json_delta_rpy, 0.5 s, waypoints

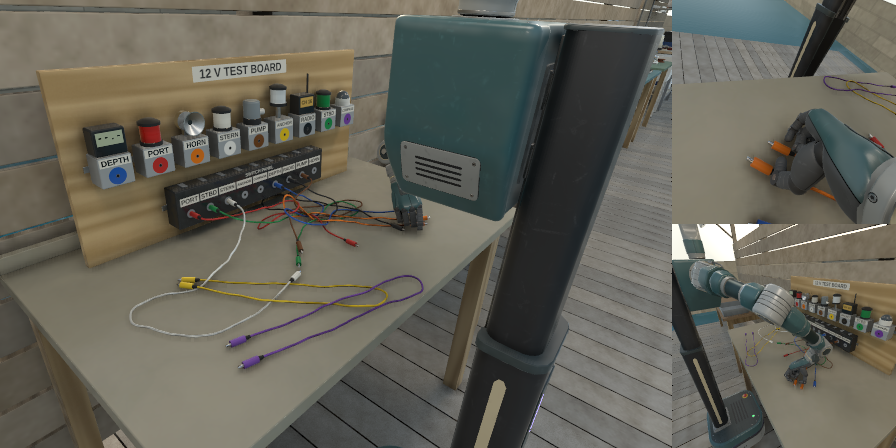R 299 -437 0, -21 -20 -96, -67 75 0, 15, tips 17 26 106, 17 68 108, 7 44 74, -10 40 66, -22 39 60. Base. Camera -169 574 557, 53 -71 -46, -78 -62 5

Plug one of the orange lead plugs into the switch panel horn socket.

{"arm": {"position": {"x": -0.1, "y": 0.6, "z": -4.9}, "rotation": {"roll": -0.1, "pitch": 0.1, "yaw": -0.2}, "grip": 0.14, "thumb": {"thumb_x": 0.2, "thumb_y": 0.4, "thumb_z": 0.3}, "index": {"index_x": 0.0, "index_y": -1.5, "index_z": 0.0}, "middle": {"middle_x": 0.0, "middle_y": 0.1, "middle_z": -0.2}, "ring": {"ring_x": 0.0, "ring_y": 0.0, "ring_z": -0.1}, "little": {"little_x": 0.2, "little_y": -0.1, "little_z": 0.0}}, "base": {"forward": 0.2, "left": 0.0, "turn_left": 0.0}}
